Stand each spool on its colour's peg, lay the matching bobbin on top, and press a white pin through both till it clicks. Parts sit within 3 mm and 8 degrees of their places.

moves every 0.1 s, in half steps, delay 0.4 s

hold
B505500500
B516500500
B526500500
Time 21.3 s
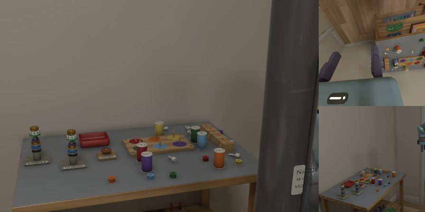C516 R592562463500600500404500474072e572469397

B527500500
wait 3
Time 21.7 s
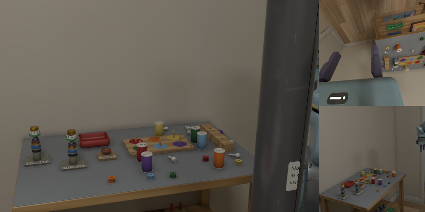C516 R591562467500600500404500474072e571469400

hold
hold
hold
R486504518
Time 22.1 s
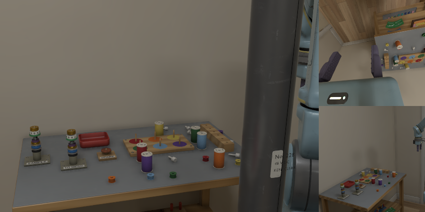C516 R590562472500600500404500474072e569469407

R471510537
R456516559
R447520570500500500491
R440526576
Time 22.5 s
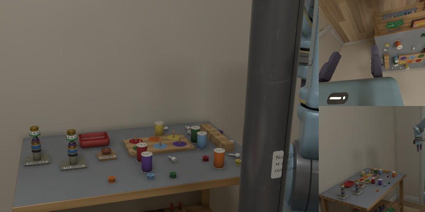C516 R589562473500600500403500474072e569469406

R437530579500500500484
R435532583
R438534581501500499491
R438538578
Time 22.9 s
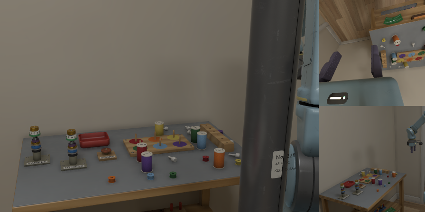C516 R580566486500600499404500474067e569471416

R438542578501500501492
R441544578
R440546576
R441546575501500499500
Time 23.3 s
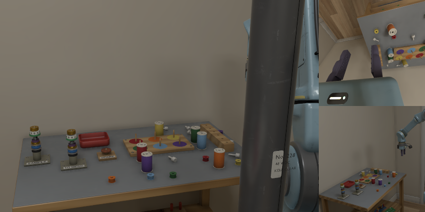C516 R566573504501600500404501473047e567477434

R441550575
R443552574
R444554572
R447552567
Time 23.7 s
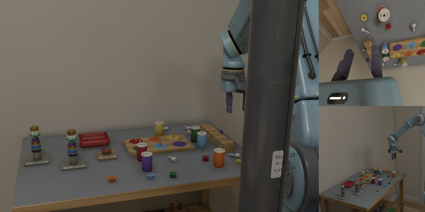C516 R553582521501600500404500474040e562487451

R453550562
R462540548
R474528534
R486514518
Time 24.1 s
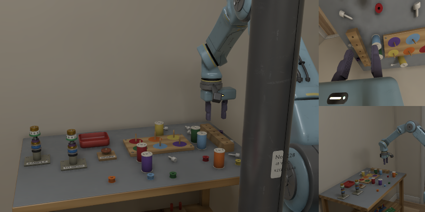C516 R540594537501600500404501473040e555500466

hold
hold
hold
R501516499
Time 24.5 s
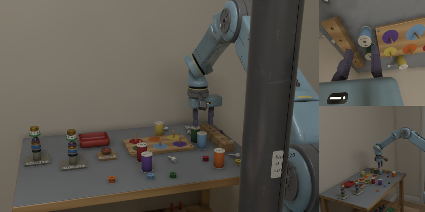C516 R533601546501600500404501473040e549513475

R503534497
R501548499
R501550499
R501542499
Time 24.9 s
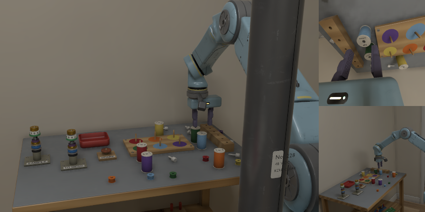C516 R533602546501600500404501473040e549514476

R501532499500502500500
R501514501
hold
hold
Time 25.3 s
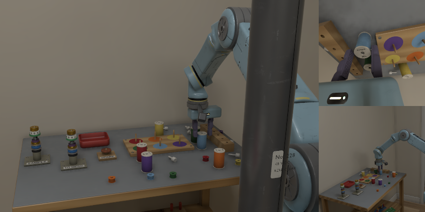C516 R533612546501600500404501473040e549518478

R500500500500500500488
hold
hold
hold
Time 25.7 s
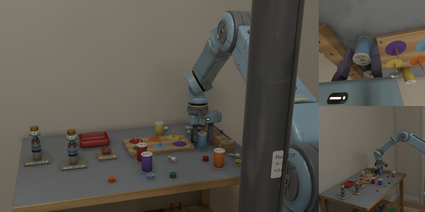C516 R533614546501600500403501474040e548520480

hold
R500500500500500500495
hold
hold
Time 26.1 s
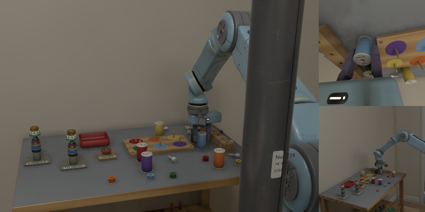C516 R533614546501600500403501474032e548520480

R497482500
R492466500
R475456499
R453456499
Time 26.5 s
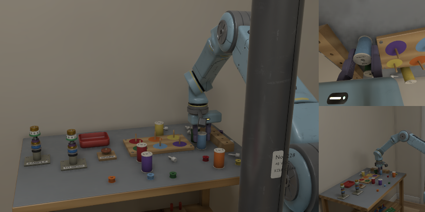C516 R533614546501600500403501474032e548520480

R427460497
R404466496
R395480495
R401492495
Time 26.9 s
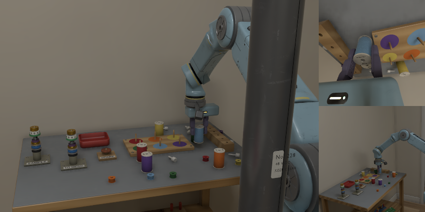C516 R530607546501600500403501474032e547517478

R418498496
R441500497
R469500499
hold
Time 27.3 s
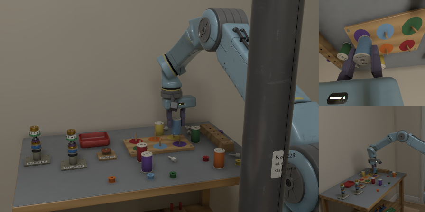C516 R509601545501600500403501474032e537518475

hold
hold
R500512500
R501522499
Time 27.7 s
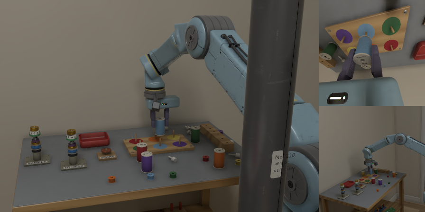C516 R499601545501600500403501474032e529522475

R501526499
R500522500
R500526500
R500530500
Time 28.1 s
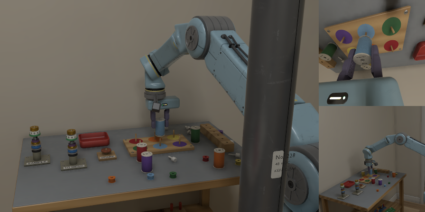C516 R499603544501600500403501474032e529522475

R500528500
R500518500500500500510
R500508500501500501507
R500502500
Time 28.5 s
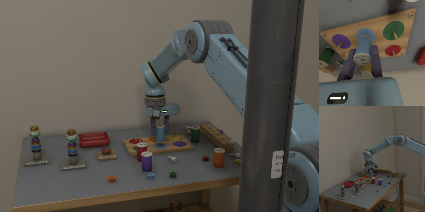C516 R499608544501600500403501474032e529525476

hold
hold
hold
R497482500
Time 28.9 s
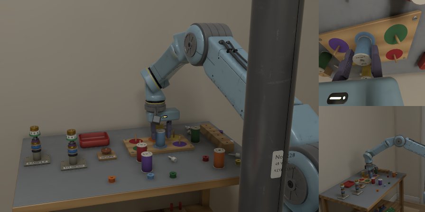C516 R499612544501600501403501474039e529526477

R496464498
R496450490
R497450479
R495464453
R492484429497500500493
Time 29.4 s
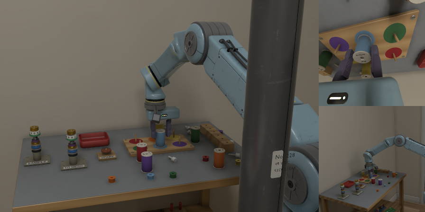C516 R499609544500600501403501474039e529526477

R487498409
R486504396500500500490
R485508389e500440446
R487508390
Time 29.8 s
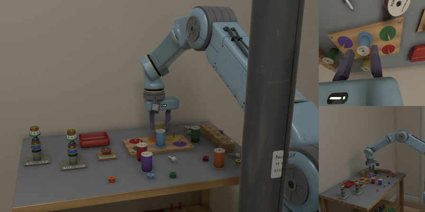C516 R498600537500600501403501474039e529517472

R489510396
R489514405
R489534423
R493550447
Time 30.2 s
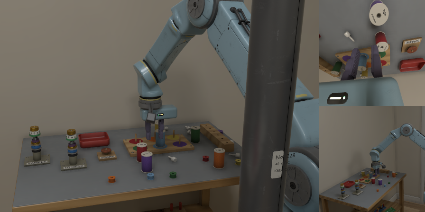C516 R495602514500600501403500474026e529504461

R497554470
R498544483
R499526493
hold
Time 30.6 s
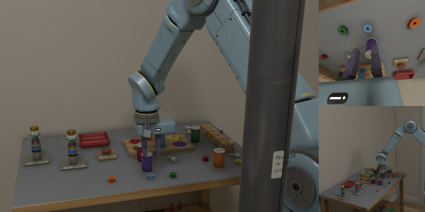C516 R493607496500600501403500474026e527497452

R501500501
hold
hold
hold
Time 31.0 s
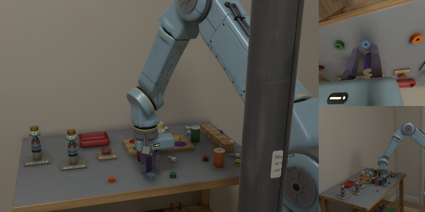C516 R492615492500600500403500474026e523500453

R500514500
R500526500
R503530500
R503524500
R503514500
hold
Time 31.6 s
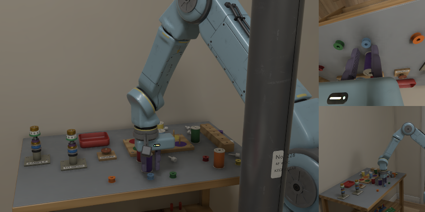C516 R492616493500600500403500474026e523501454

hold
R500500500500500500491
hold
hold
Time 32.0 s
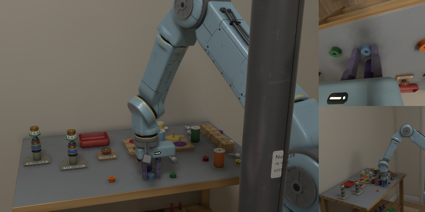C516 R493621493500600500403500474026e521504456

R500500500500500500496
hold
hold
R501484501
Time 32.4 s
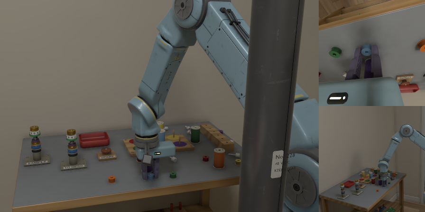C516 R493621493500600500403500474020e521504456

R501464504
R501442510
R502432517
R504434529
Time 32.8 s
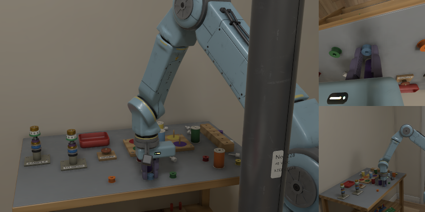C516 R493621493500600500403500474019e521504456

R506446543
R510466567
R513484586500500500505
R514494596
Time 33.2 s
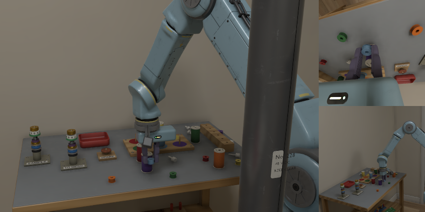C516 R493608495500600500403500474019e525498453

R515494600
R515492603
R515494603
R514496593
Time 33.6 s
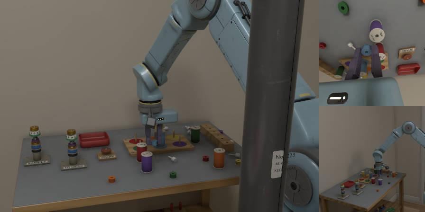C516 R496601511500600500403500474020e529499456

R513498583
R508500563
R506502543
R503502521
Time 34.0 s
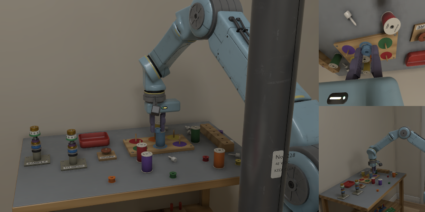C516 R499600533501600500403501474019e531510467

hold
hold
R500500500
R500502500
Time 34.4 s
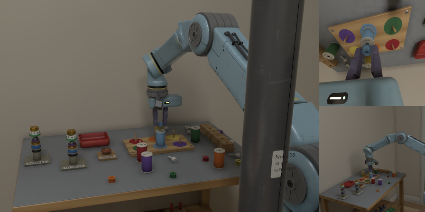C516 R501600545500600500403500474019e531520475

R499510499
R499520499
R499520499
R500514500500500500510
R500508500500500500507
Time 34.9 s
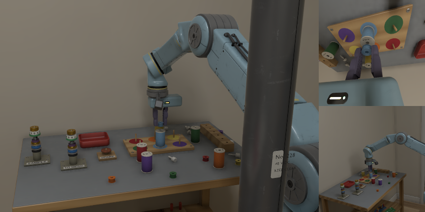C516 R501600545500600500403500474019e531521475

hold
hold
hold
hold
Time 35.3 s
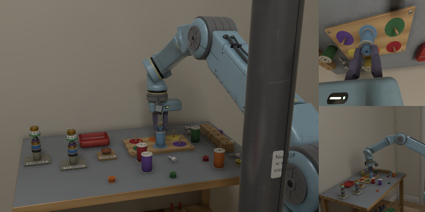C516 R500604545500600500403500474025e531523476

R499486499
R497474497500498500500
R501474489500496500500
R508484479503492500495
R516498464504486502500
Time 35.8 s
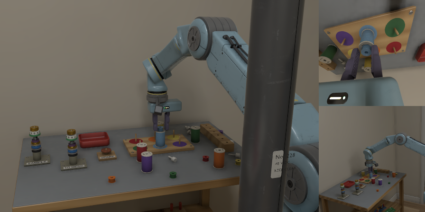C516 R500604545500600500403500474026e531523476

R522512450504482502500
R528530439504478502500
R532542431506476503500
R532548431506476503500
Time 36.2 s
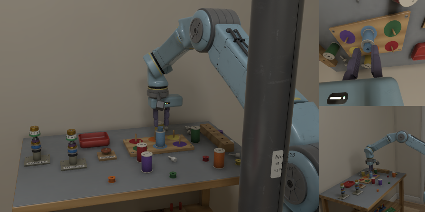C516 R501600541500600502405501470021e532518474

R527544438506478503500
R521534454504484502500
R516526467503488500500
R508514485
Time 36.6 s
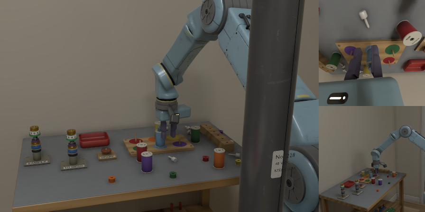C516 R507607528498600505411500454021e537508468

hold
R500500500
hold
R500504500
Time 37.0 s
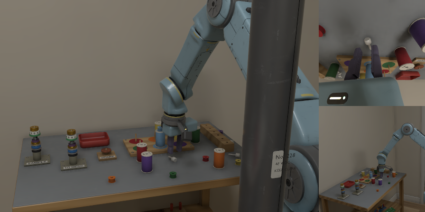C516 R511614519496600508417501445021e540504466

R500516500
R500530500
R501534501
R501526501
R501516499
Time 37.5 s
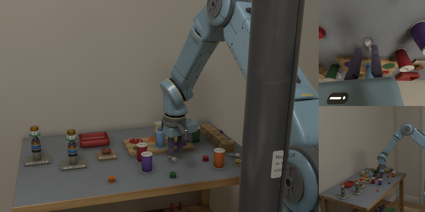C516 R512614519496600508417501445021e540504466

hold
R500500500
R500498503500500500479
hold
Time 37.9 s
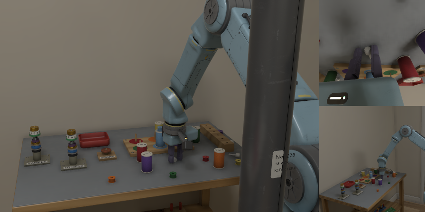C516 R512621519496600507417501445021e539508469

hold
hold
hold
hold
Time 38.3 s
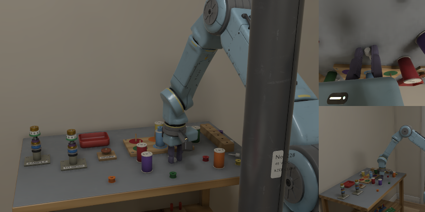C516 R512621519496600508417501445015e539508469

hold
hold
R501488501497496500500
R500474503493490495500
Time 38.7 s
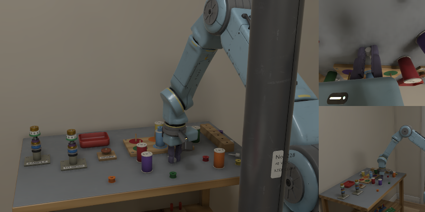C516 R512621519496600508417501445013e539508469

R498468507484482488500
R494472511477474481500
R495476515474468478500
R495474515473462473500
R495474515475462469500
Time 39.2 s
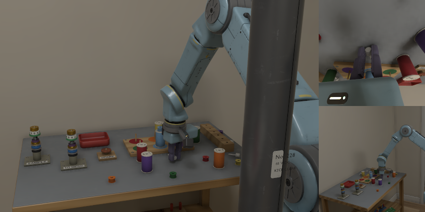C516 R512618519497600505419501442013e540507469

R495476515476464468500
R496478517479464468500
R498476518482462465500
R496476520483462464500
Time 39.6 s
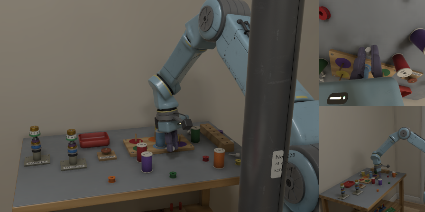C516 R511612522514598488435500424013e535513472

R496476520485464462500
R498476521489464461500
R496474522492462461500
R495472524493462460500
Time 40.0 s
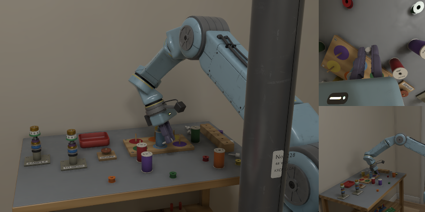C516 R510606526542589481458501409013e524524473

R495474524496462460500
R493474525499462460500
R495472527503462459500
R493472528506462459500
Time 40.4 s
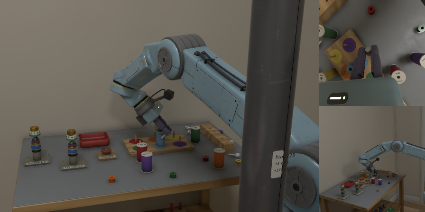C516 R509601531569572489484500401013e512534471

R492476527507462461500
R489482526510462464500
R489488526512464465500
R489492524513468469500
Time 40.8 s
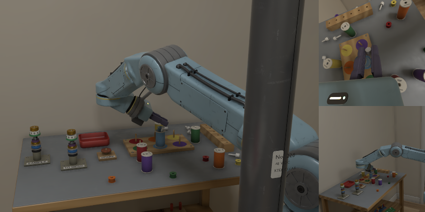C516 R508595537587548511512500401013e502540466

R489498518511476476500
R495500510508486488500e493506495
Re501500501
hold
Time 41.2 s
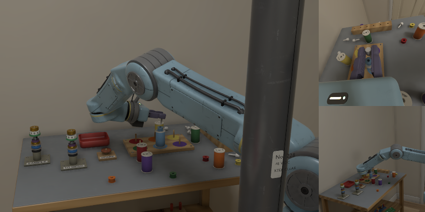C516 R506590542590521538539499408013e495542461

hold
R499512499
R500524497
R501530499
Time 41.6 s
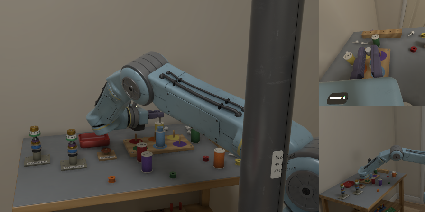C516 R505590545587508549549500413013e493543459

R500526500
R500524500
R500524500
R500524500
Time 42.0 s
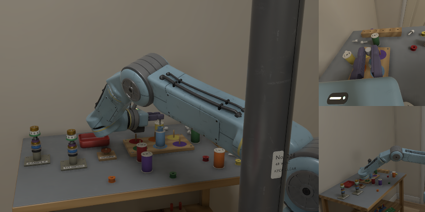C516 R505592545587508549549500413013e493544460

R500522500
R500522500
R500510500
hold
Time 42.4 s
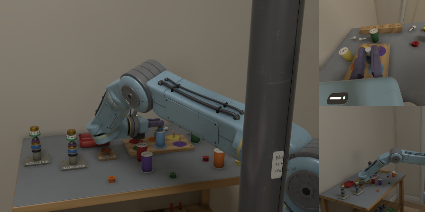C516 R505597545587508549549500413013e492548460

hold
R500506500
R500502500497500500510
R500502500497500500508
R500500500499500501500
hold
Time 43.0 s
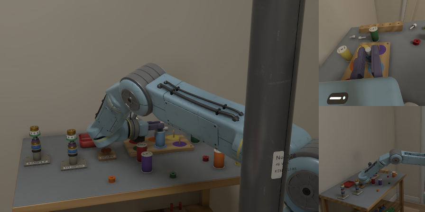C516 R505599545587508549549500413013e492550461

hold
hold
R501486499
R504472499499500501500
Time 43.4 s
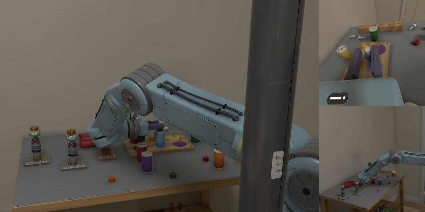C516 R505599545587508549549499413021e492549461

R514470503495500510500
R525478510491500517505
R542488519485500528500
R553498522478500539509
